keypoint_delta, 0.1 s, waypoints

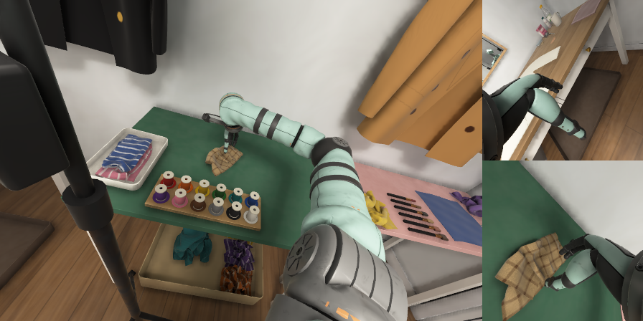R 67 424 573, 4 99 -13, 33 11 94, 53, tips 13 6 105, 18 71 106, 3 72 105. L -540 329 31, 0 100 0, 89 0 -46, 81, tips 13 10 103, 18 -89 104, 3 -89 105. Base. Head -55 30. Camera 497, 17 63 76, 97 -26 0

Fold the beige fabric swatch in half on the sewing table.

R510505492484505511505499512t500500500i500500500m500500500 L500500500500500501499500499 B500500500 E502500
